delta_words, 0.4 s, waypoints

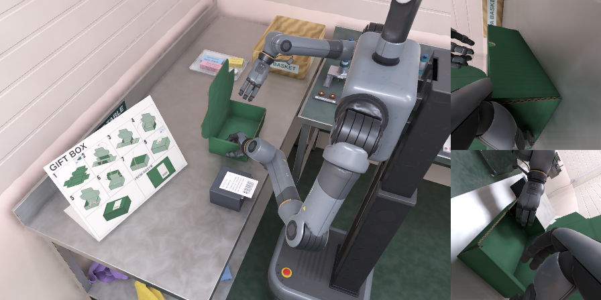R 102 968 1199, -32 94 14, -39 1 -92, 50, tips 16 13 124, 27 79 124, 6 80 124, -16 80 121. L 15 1072 969, -68 71 15, -21 0 -98, 6, tips 13 -35 122, 24 -55 123, 6 -60 122, -14 -59 120. Base. Camera 1099, 0 74 67, 100 0 0

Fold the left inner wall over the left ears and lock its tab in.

R right 3 up 11 away 11 tipnear 4 cw 1 tipright 10 open 1t500500500i500500500m500500500r500500500 L left 2 down 4 near 3 tipleft 1 close 6t502486495i500506498m500499500r500502499 B500500500
